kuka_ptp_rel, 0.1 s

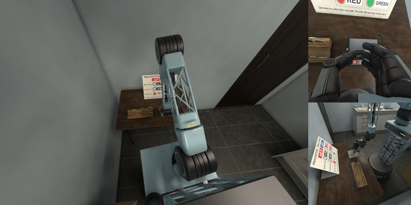R joints -3 51 -6 139 8 -47 92, 604 -64 120, 59 -17 -79, -16 -98 8, 15, tips 0 -20 175, 30 16 178, 0 18 178, -30 17 178. Torso joints 598. Camera 14 187 1022, 61 -13 -78, -21 -98 0

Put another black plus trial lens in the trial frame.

PTP_REL {A1 0.03, A2 0.26, A3 0.03, A4 -0.12, A5 0.01, A6 -0.14, A7 0.01}
GRIP(0.8)
